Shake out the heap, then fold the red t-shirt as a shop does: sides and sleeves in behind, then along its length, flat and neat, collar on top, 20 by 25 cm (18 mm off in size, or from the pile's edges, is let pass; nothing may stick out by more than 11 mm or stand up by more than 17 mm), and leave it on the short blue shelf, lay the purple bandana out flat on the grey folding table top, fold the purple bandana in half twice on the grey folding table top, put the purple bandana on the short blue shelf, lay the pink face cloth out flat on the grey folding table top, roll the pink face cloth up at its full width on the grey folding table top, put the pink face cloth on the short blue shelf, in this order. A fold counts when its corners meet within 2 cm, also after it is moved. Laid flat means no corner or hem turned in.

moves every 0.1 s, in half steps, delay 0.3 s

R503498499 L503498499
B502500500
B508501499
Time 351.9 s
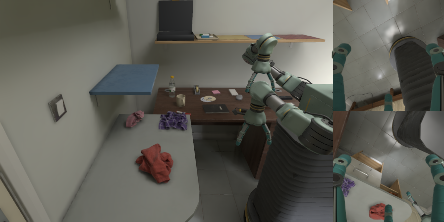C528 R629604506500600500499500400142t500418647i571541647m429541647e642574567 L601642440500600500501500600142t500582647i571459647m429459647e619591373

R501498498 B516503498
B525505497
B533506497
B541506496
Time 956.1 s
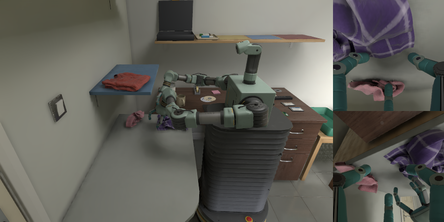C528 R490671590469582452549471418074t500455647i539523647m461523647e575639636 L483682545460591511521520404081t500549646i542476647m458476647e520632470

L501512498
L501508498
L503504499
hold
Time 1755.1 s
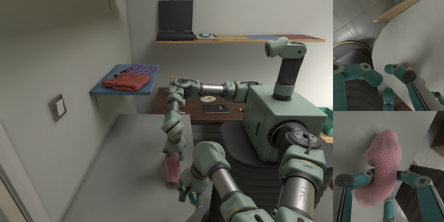C528 R513662436511592536599492492029t500471647i516510647m483510647e522593482 L516654372476595519403475503010t500500646i516490608m483490608e552600294

R504480502
hold
hold
hold
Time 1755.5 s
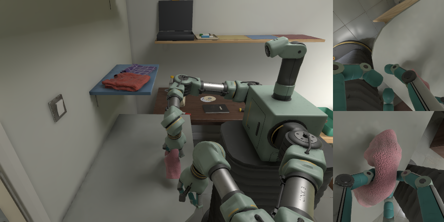C528 R513657436511593536599492492029t500471647i516510647m483510647e522589482 L516654372476595519403475503010t500500646i516490608m483490608e552600294

hold
hold
hold
hold
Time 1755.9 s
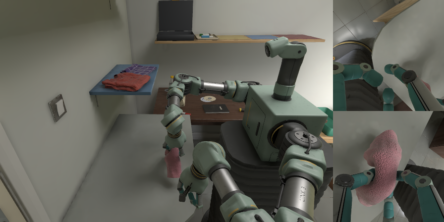C528 R513656436511592536599491492029t500471647i516510647m483510647e522588482 L516654372476595519403475503010t500500646i516490608m483490608e552600294

hold
hold
hold
hold
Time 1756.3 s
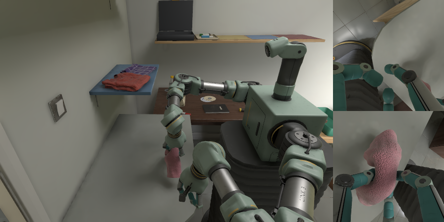C528 R513656436511592537599491492029t500471647i516510647m483510647e522588482 L516654372476595519403475503010t500500646i516490608m483490608e552600294

hold
hold
Rt500507500
hold
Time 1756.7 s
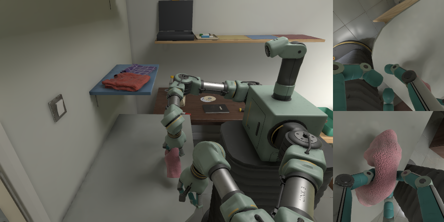C528 R513656436511592537599491492029t500471647i516510647m483510647e522588482 L516654372476595519403475503010t500500646i516490608m483490608e552600294

hold
hold
hold
hold
hold
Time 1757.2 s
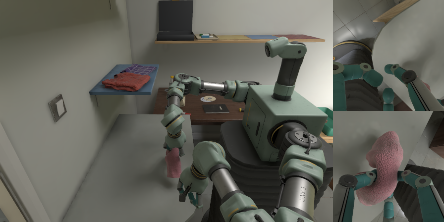C528 R513656436511592537599491492026t500475647i516510647m483510647e522588482 L516654372476595519403475503010t500500646i516490608m483490608e552600294

hold
hold
R502496501 L504496502
R502488501e499496497 L504488502e497492501
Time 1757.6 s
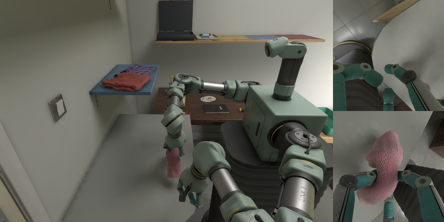C528 R513656436511592537599491492026t500475647i516511647m483510647e522588482 L516654372476595519403475503010t500500646i516490608m483490608e552600294

R502476501e499484497 L504476502e497480501
R504460502e499468497 L501460503e497464501
R504448502e501452498 L503448504e497454501
R504438502e501444498 L503438504e497448501
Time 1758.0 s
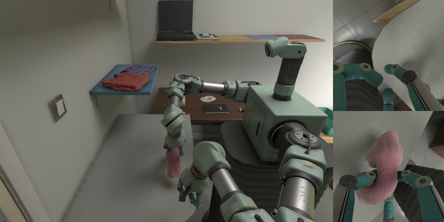C528 R513655436511592537599491492026t500475647i516511647m483510647e522588482 L516653372476595519403475503010t500500646i516490608m483490608e552600294

R501438503e501442498 L504436502e497446501
R501438503e499442497 L504436502e499444502
R501442503e499444497 L502442501e499444502
R504438502e499444497 L502440501e499444502
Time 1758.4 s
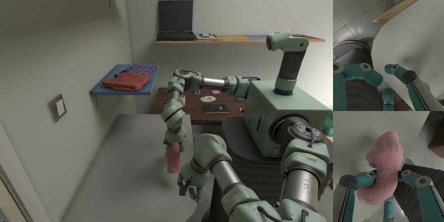C528 R513649436511592537599491492026t500475647i516511647m483510647e522581482 L516647372476595519403474503010t500500646i516490608m483490608e552593294

R504440502e499444497 L502440501e499444502
R504440502e499444497 L504440502e499444502
R504440502e500442496 L504440502e499442502
R504444502e500448496 L504444502e497446501
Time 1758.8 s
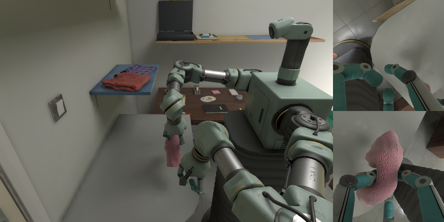C528 R513638436511592537599491492026t500475647i516511647m483510647e522571482 L516635372476595519403475503010t500500646i516490608m483490608e552583294

R504448502e500452496 L504448502e497452501
R502450501e499456497 L504450502e497454501
R502446501e499450497 L501446503e497450501
R502444501e499446497 L501444503e497446501
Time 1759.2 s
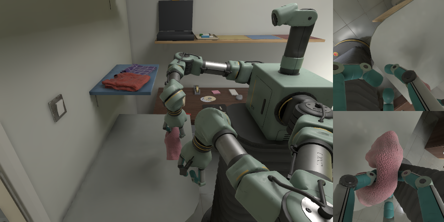C528 R513628436511592537599491492026t500475647i516511647m483510647e523561482 L516626372476595519403475503010t500500646i516490608m483490608e552573294

R504444502e499444497 L501444503e497444501
R504450502e499450497 L504450502e499448502
R504460502e497460496 L504458502e499456502
R504474502 L504472502e498470504
